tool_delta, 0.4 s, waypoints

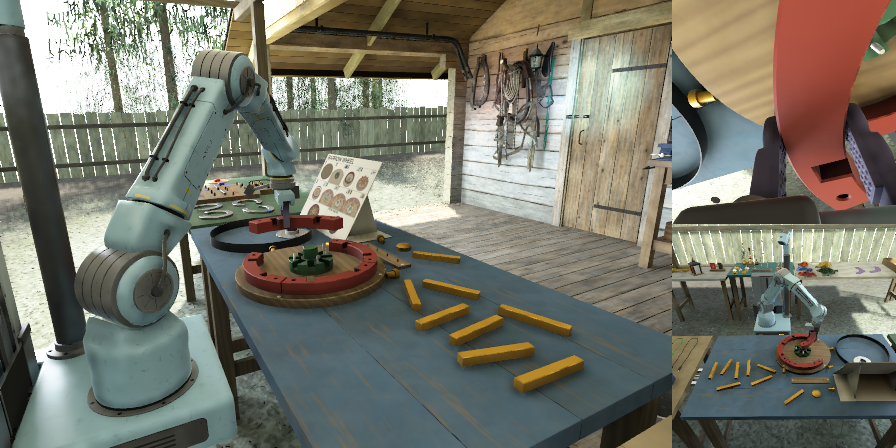R -150 272 1095, 0 100 0, 24 0 -97, 37. Base. Camera 413, -1 25 97, 100 3 0

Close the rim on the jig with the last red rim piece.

R485422510500500457491
